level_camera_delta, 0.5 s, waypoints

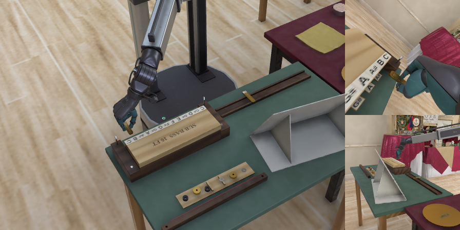R -258 1252 1187, 0 100 1, -87 1 -49, 0, tips 16 36 122, 16 63 122, 7 32 70, -8 28 64, -17 31 56. Base. Camera 1334, -5 71 70, 100 7 0

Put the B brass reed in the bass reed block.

R504509485500500500501t502515495i502486496m500500500r500500499l501499501 B500500500
